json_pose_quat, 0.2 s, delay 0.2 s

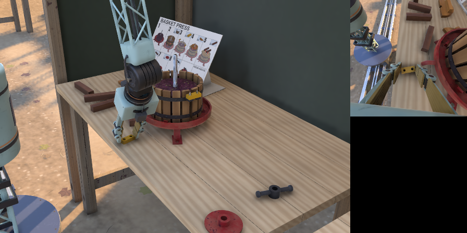R 457 -368 793, 5 50 -87, 100 -9 0, 54. Camera -70 -1513 1531, 47 74 -47, 84 -54 0
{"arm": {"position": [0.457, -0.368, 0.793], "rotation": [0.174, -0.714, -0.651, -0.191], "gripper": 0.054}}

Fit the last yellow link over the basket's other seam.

{"arm": {"position": [0.447, -0.369, 0.797], "gripper": 0.044}}
